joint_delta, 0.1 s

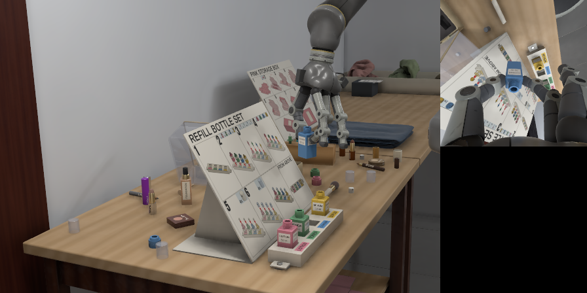R joints -7 6 15 132 2 37 -147, 443 187 202, 12 19 -97, -86 51 -1, 27, tips 0 -26 175, 30 97 176, 0 24 177, -30 94 176. Torso joints 749. Base. Camera -64 1630 543, 45 -86 -24, -89 -46 -3

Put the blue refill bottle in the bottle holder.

R465523532496499480505485t500526489i500500500m500458479r500500500 B500500500
